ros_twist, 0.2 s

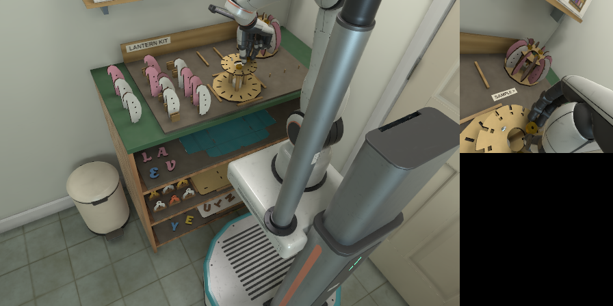R 564 -114 1011, -1 0 -100, 49 -87 -1, 25, tips 21 43 176, 33 90 178, 9 89 178, -14 57 93, -30 56 84. Base. Camera -336 526 1699, 55 -37 -75, -49 -87 7

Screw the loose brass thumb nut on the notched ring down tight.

twist: {linear: {x: -0.003, y: 0.000, z: 0.000}, angular: {x: 0.00, y: 0.02, z: 1.30}}
gripper: {position: 0.024}
thumb: {thumb_x: 0.004, thumb_y: 0.009, thumb_z: 0.000}
index: {index_x: 0.000, index_y: -0.015, index_z: 0.000}
middle: {middle_x: 0.000, middle_y: -0.011, middle_z: 0.001}
ring: {ring_x: 0.000, ring_y: 0.000, ring_z: 0.000}
little: {little_x: 0.000, little_y: 0.000, little_z: 0.000}
cmd_vel: {linear: {x: 0.000, y: 0.000}, angular: {z: 0.00}}
